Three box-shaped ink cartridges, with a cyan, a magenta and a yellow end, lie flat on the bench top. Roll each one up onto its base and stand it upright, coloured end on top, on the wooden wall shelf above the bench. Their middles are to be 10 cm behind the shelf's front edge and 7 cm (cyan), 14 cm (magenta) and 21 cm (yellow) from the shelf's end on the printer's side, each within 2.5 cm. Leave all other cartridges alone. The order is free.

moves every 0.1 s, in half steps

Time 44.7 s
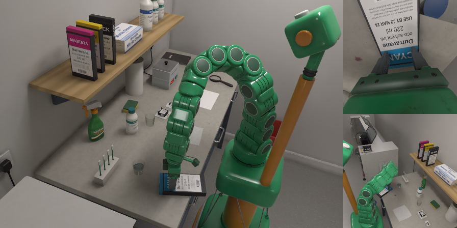C537 R520745457500600500503500400060e535630501

R560510545502494499500
R548510537
R531510525501498497500
R515510511
hold
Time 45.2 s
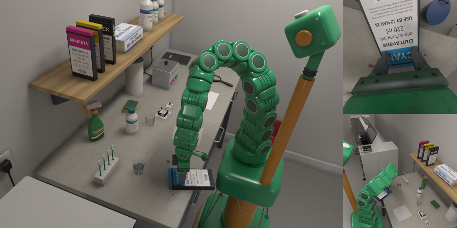C537 R528745463500600500506500400060e541628508

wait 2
R506486500504500500500
R508466499506500500500
R506470498e516478492
Re512478476
R500500500502500499500e509480469
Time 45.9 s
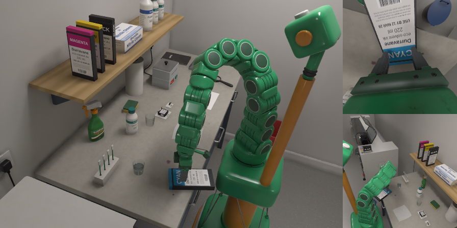C537 R530740463500600502506502400060e545623505

Re510480470
Re513482472
Re513482473
Re514484475
Re514486475
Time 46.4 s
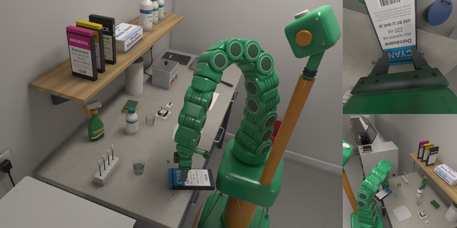C537 R530740463500600503506503400060e548618497

Re512488476
Re513488478
R500498500e513490478
Re513490478
R504498499504500500504
